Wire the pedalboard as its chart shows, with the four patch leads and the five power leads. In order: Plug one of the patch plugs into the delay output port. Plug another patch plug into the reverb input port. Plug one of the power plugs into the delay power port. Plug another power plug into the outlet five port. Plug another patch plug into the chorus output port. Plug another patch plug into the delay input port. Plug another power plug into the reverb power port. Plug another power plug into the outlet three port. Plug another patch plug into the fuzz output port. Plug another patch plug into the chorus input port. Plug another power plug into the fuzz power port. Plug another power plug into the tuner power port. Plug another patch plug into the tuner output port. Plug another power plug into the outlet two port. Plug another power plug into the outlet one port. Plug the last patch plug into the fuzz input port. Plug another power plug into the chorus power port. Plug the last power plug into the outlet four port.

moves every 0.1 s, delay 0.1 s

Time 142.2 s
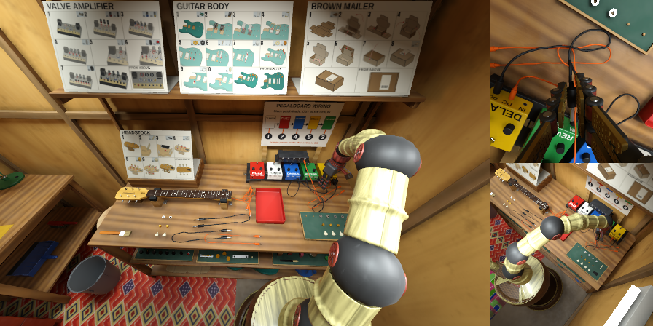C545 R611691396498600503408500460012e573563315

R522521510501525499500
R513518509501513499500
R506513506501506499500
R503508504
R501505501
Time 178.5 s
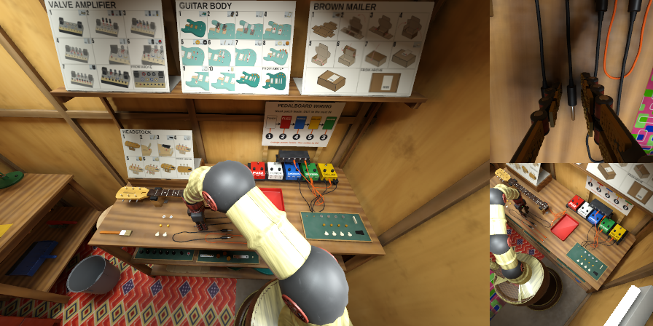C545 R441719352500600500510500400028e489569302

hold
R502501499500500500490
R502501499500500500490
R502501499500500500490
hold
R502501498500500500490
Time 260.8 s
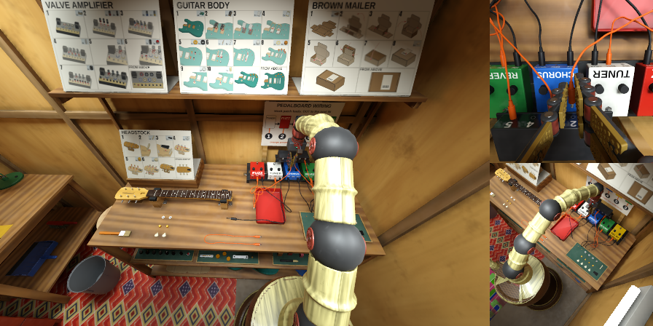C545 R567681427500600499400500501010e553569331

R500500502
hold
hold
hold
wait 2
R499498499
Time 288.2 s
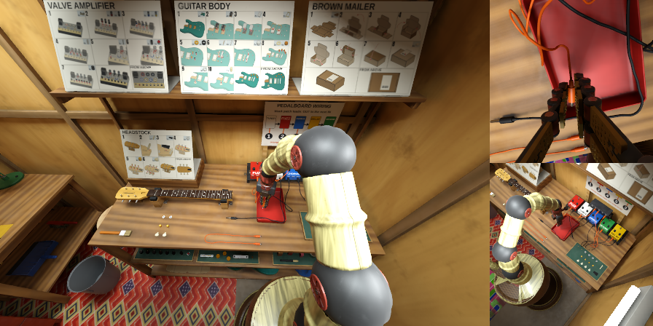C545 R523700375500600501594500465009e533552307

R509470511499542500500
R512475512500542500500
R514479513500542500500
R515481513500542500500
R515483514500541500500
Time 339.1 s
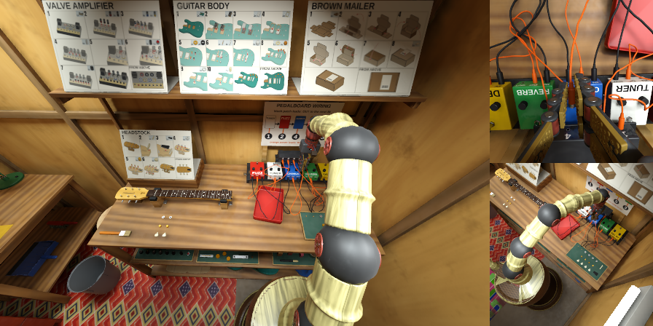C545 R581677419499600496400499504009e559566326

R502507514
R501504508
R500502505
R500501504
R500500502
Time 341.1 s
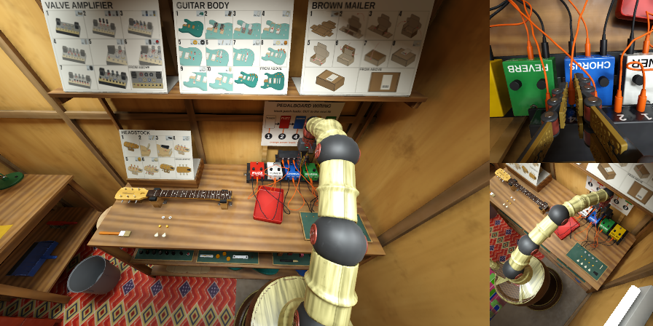C545 R583686432500600497400500505009e561578336

R499498504
R500499504
hold
hold
hold
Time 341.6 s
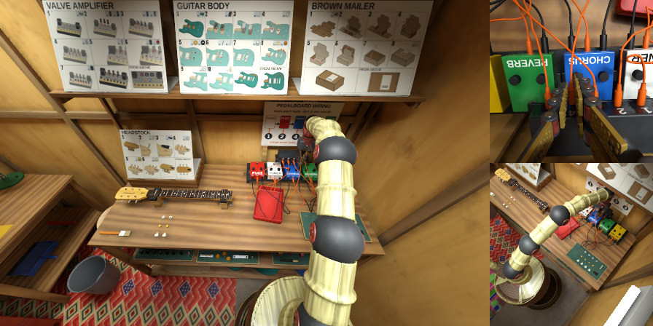C545 R584685435500600497400500504009e562581339

R499499504
R499498507
R499498509
R499498511
hold
R499498506
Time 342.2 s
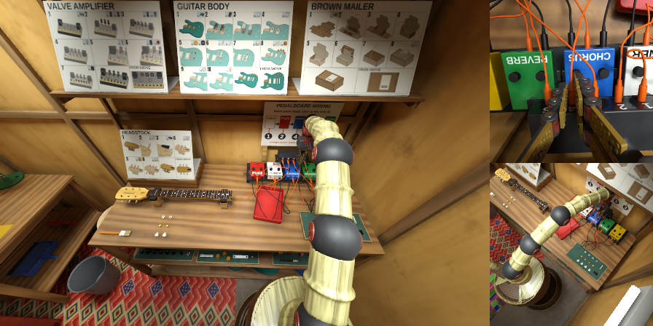C545 R583685437500600496400500505009e562585342

R499498502
R499498498
hold
hold
R499497498500500500510
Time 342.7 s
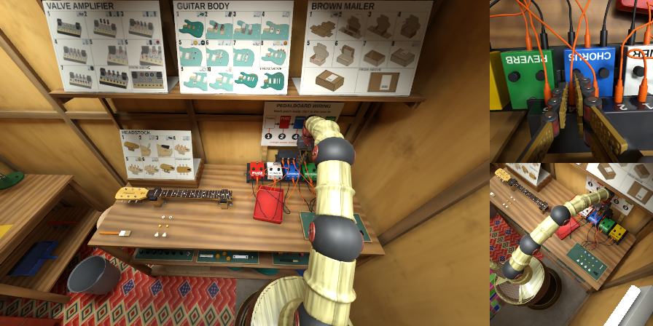C545 R583686436500600498400500504009e561582340

R499497498500500500508
hold
hold
hold
R499498498
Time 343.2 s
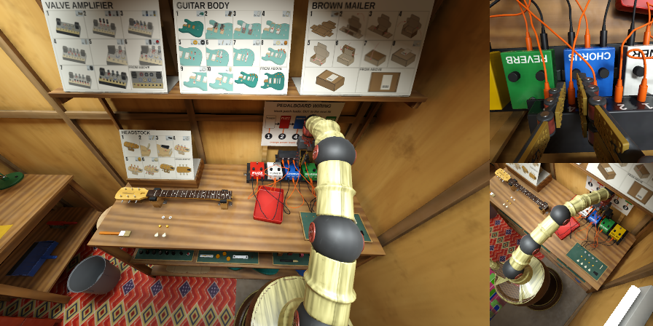C545 R583685436500600497400500504017e561582339

hold
hold
hold
R499485497
R498473493501500500500
R497471477
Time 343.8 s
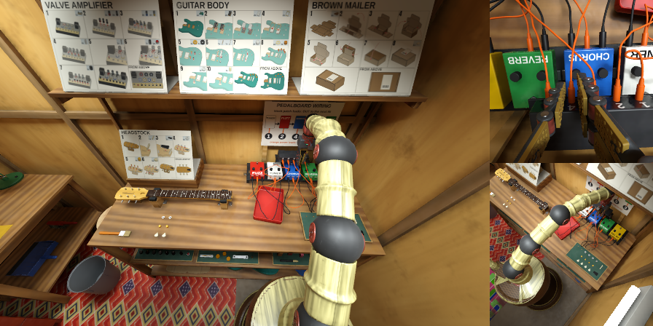C545 R583684435500600497400500504017e561581338

R496479459501500500500
R495487449
R494493447
R494498453500500500500
R495500462
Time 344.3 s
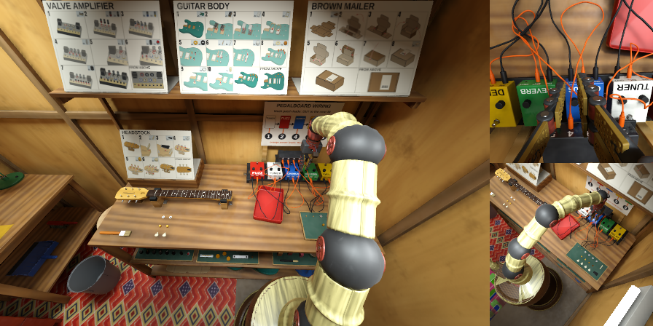C545 R581674413500600500400500504017e559561321

R496500471
R497499480
R498498489
hold
hold
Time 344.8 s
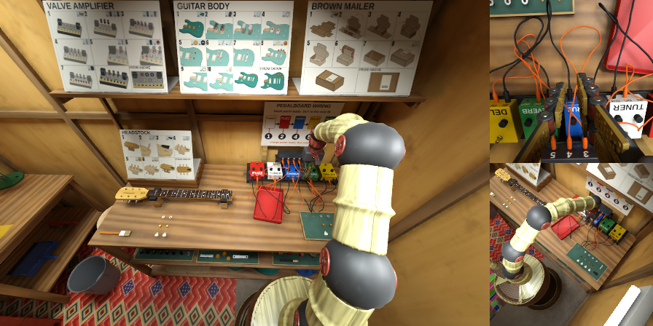C545 R579674402500600500400500504017e557553312

hold
hold
R498494495500500500540
R496491491500500500540
R495489489500500500540
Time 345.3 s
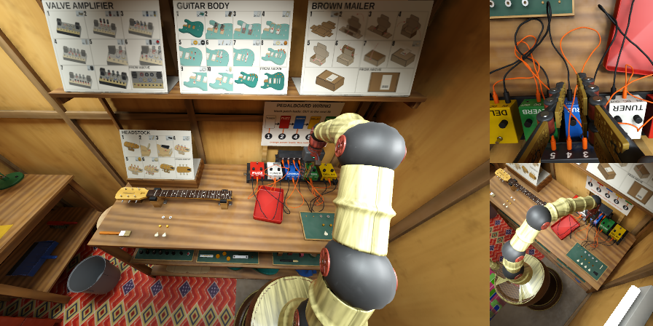C545 R579674401500600500400500504017e557553311

R495489490500500500540
R496490491500500500540
R496490491500500500540
R496490490500500500540
R496490490500500500540
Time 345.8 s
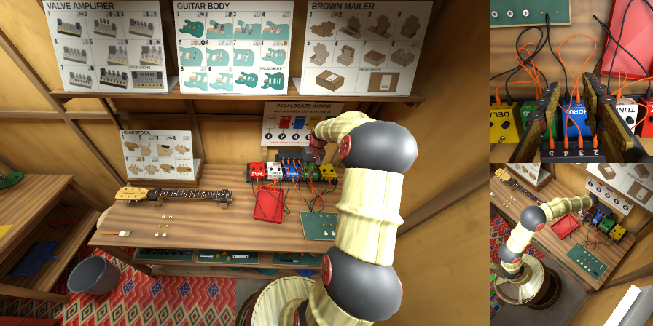C545 R577669396500600500400500504038e555549306

R496490491500500500540
R496491491500500500540
R498493495500500500540
R499497498500500500540
R500499499499500500540
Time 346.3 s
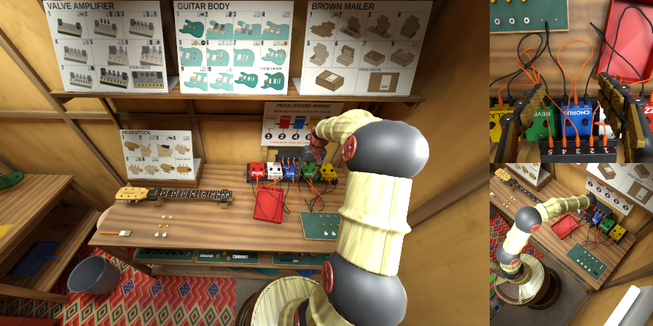C545 R575665393500600501400500504083e554546301

R500499499499500500540
R500498499500500500536
hold
hold
hold
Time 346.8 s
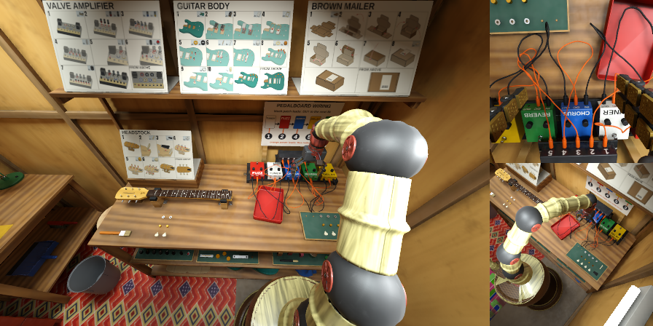C545 R575665393500600500400500504127e554546301

R500498499
hold
hold
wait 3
Re500498505
hold
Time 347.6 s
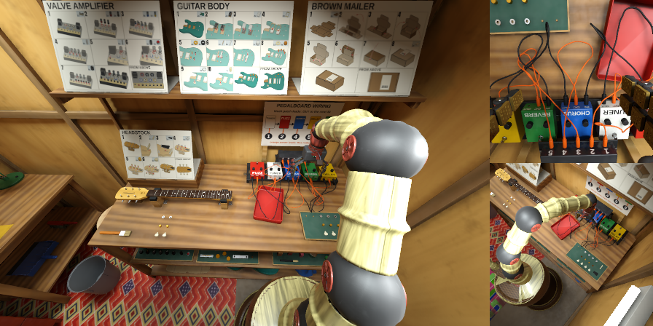C545 R576665393500600500400500504132e554546301

hold
hold
hold
hold
hold
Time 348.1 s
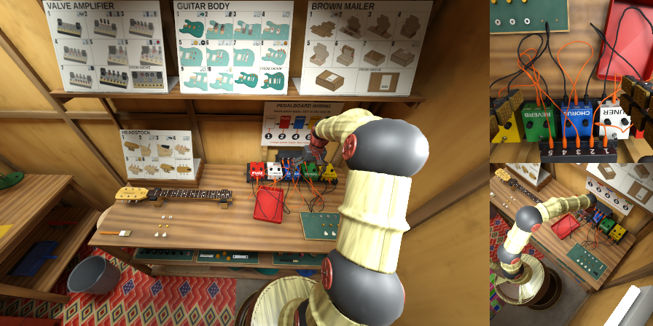C545 R576665393500600500400500504132e554546302

hold
hold
hold
hold
hold
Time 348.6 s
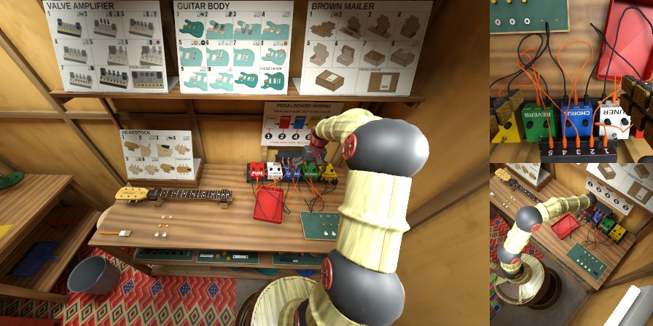C545 R576665393500600500400500504132e554546302

done
